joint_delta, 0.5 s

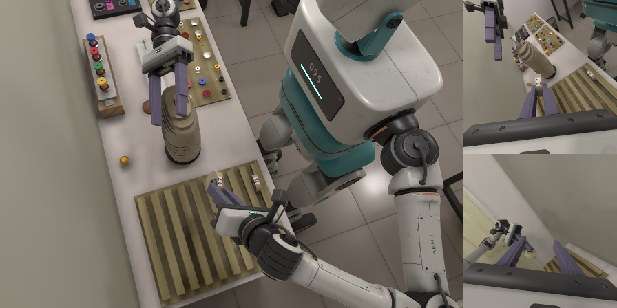R joints 112 63 -118 118 9 19 -53, 478 -49 369, 31 93 -17, 63 -34 -69, 73. L joints 77 68 -68 114 -60 62 100, 429 130 289, 10 -75 -65, -83 29 -47, 15. Torso joints 365. Base. Camera 553 338 1057, -23 -33 -92, -92 39 8

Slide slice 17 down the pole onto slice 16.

R476467528490523470503500 L557323533351475504417495 B500500500
